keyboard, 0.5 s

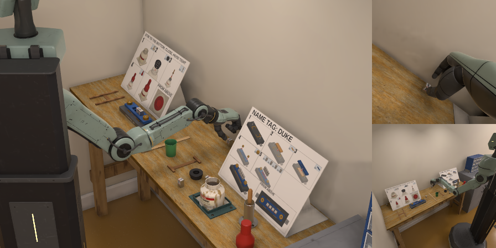R 177 1301 2086, 23 96 17, 78 -29 56, 17, tips 19 30 149, 20 82 150, 8 52 89, -13 48 79. Base. Camera 1366, 0 52 86, 100 0 0

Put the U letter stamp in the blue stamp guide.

> d2 f28 w2 i1 l1 x1
